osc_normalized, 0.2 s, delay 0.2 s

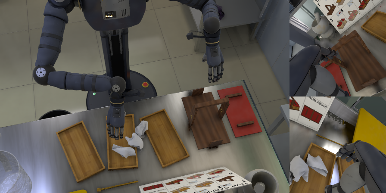R 565 -71 1031, -1 0 -100, 96 -27 -1, 74, tips 15 3 125, 21 92 125, 4 93 125, -12 93 122, -27 94 108. L 394 378 1104, 0 0 -100, -100 0 0, 96, tips 15 12 123, 21 -106 124, 4 -106 125, -13 -107 122, -28 -104 102. Base. Camera 1168 -112 2396, -47 11 -87, 21 98 1

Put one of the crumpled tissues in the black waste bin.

[0.071, -0.015, -0.161, 0.003, 0.018, -0.049, -0.60, 0.000, 0.000, 0.000, 0.000, 0.000, 0.000, 0.000, 0.000, 0.000, 0.000, 0.000, 0.000, 0.000, 0.000, 0.000, 0.000, 0.000, 0.000, 0.000, 0.000, 0.000, -1.00, 0.000, 0.000, 0.000, 0.000, 0.000, 0.000, 0.000, 0.000, 0.000, 0.000, 0.000, 0.000, 0.000, 0.000, 0.000, 0.000, 0.000, 0.000]
